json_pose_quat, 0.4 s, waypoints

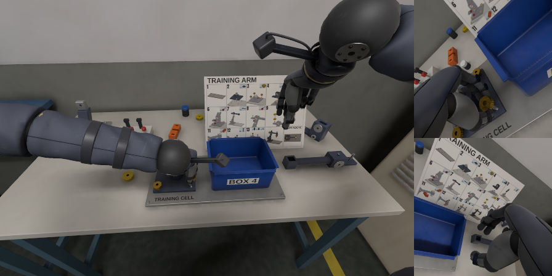R 431 -281 292, 0 0 -100, 90 -43 0, 38, tips 15 20 124, 23 73 125, 6 73 125, -10 40 66, -21 39 59. L 479 -50 74, 0 0 -100, -97 25 0, 20, tips 15 -27 124, 25 -61 125, 7 -63 125, -10 -43 56, -22 -42 51. Base. Head -13 40. Camera 133 -20 521, 74 -17 -64, -23 -97 0
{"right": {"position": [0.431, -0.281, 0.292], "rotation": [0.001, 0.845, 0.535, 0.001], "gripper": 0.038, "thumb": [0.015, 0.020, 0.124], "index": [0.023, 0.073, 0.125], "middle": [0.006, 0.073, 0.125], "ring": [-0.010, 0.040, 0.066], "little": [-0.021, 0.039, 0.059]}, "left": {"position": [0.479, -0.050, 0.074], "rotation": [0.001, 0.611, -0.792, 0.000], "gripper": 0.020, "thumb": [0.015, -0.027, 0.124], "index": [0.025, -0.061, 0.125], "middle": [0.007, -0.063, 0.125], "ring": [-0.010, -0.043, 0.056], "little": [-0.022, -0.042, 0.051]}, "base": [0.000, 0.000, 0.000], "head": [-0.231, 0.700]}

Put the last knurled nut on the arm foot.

{"right": {"position": [0.431, -0.280, 0.292], "rotation": [0.001, 0.846, 0.533, 0.001], "index": [0.023, 0.074, 0.125], "little": [-0.022, 0.040, 0.059]}, "left": {"position": [0.481, -0.047, 0.057], "rotation": [0.000, 0.607, -0.794, 0.001], "gripper": 0.005, "thumb": [0.017, -0.038, 0.122], "index": [0.023, -0.052, 0.122], "middle": [0.007, -0.061, 0.124], "ring": [-0.010, -0.042, 0.057], "little": [-0.021, -0.041, 0.052]}, "base": [0.000, 0.000, -0.001]}
